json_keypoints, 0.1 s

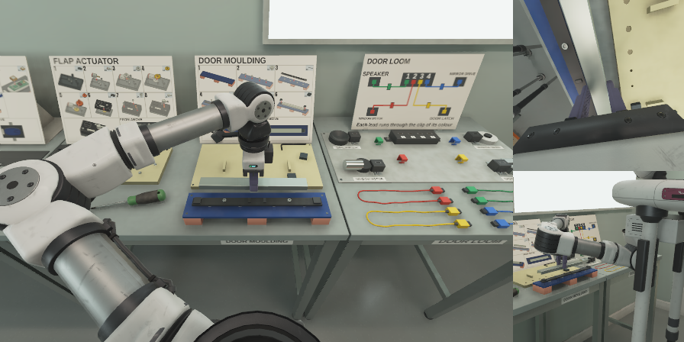R 665 9 72, 0 0 -100, 100 0 0, 30. Base. Head 0 44. Camera 252 0 509, 72 0 -69, 0 -100 0
{"arm": {"points": [665.0, 8.7, 192.1, 639.5, 9.3, 72.1, 689.9, 9.2, 72.0]}, "base": [0.0, 0.0, 0.000], "head": [0.005, 0.768]}

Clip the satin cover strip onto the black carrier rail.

{"arm": {"points": [635.5, 1.7, 189.1, 623.8, 2.2, 69.2, 644.6, 2.3, 68.9]}, "base": [-0.2, 0.1, 0.000]}
